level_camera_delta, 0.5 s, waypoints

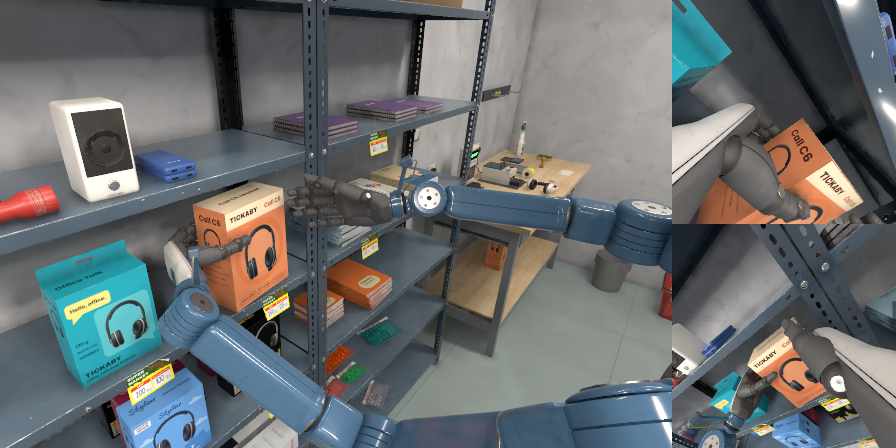R -54 388 838, -80 26 -54, -55 3 83, 42, tips 79 147 105, 38 204 137, 6 218 145, -25 205 138, -57 175 121. L -271 439 867, 41 -3 91, 91 1 -41, 106, tips 21 2 177, 30 -126 179, 6 -124 178, -18 -123 173, -39 -128 155. Camera 1776, 1 42 91, 100 -1 0

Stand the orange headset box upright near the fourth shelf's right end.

R488512512482508503501t500500500i500500500m500500499r500500501l500500500 L486494473500475500531t501514498i500484500m500477500r500476500l499483492
